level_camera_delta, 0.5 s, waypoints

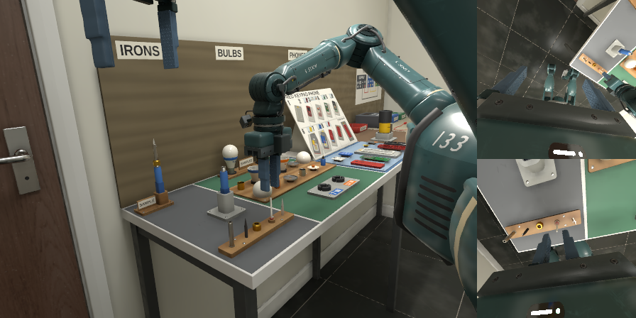R 57 227 639, -1 100 0, 69 1 73, 24. L -118 -34 394, 0 100 0, 40 0 92, 110. Base. Camera 331, -1 25 97, 100 6 0

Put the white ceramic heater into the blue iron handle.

R501549500 L500500500 B500500500
